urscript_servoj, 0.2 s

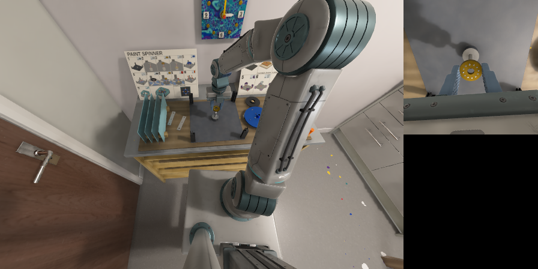R joints 9 22 26 115 -13 47 16, 488 100 118, 0 0 -100, 15 -99 0, 36. Torso joints 514. Base. Camera -9 153 660, 51 3 -86, 5 -100 0
servoj([0.1503, 0.3754, 0.4540, 2.0019, -0.2210, 0.8165, 0.2821])
rq_move(172)
set_torso([0.514])
set_base([0.000, 0.000, 0.0000])

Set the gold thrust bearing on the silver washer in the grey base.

servoj([0.1386, 0.4015, 0.4417, 2.0154, -0.2384, 0.7790, 0.2969])
rq_move(185)
set_base([0.000, 0.000, 0.0003])
